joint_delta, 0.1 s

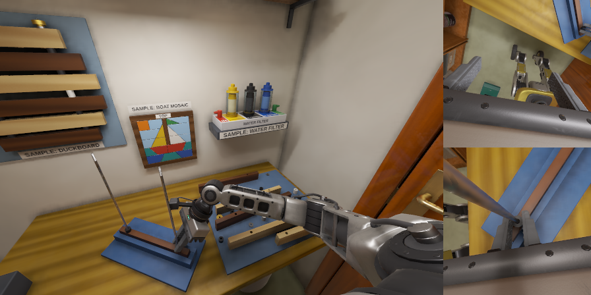R joints 34 39 -50 100 75 -66 -44, 424 -79 83, 5 60 -80, 100 -9 0, 17. L joints 128 55 -89 113 -56 109 -116, 330 220 446, 0 0 -100, 0 -100 0, 110. Torso joints 479. Base. Head -32 29. Camera 117 -48 579, 74 -47 -48, -53 -85 0

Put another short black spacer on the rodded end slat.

R493498497492496509492483 B500500500
